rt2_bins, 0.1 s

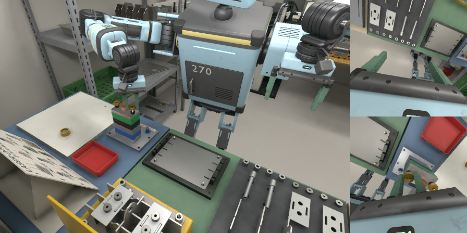R 411 -227 182, 0 0 -100, 59 -80 0, 27. L 371 290 345, 1 0 -100, 0 -100 0, 110. Base. Camera 950 191 648, -73 -31 -61, -42 91 3

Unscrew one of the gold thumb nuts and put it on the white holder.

0 128 128 128 128 128 133 255 128 128 128 128 128 128 0 128 128 128
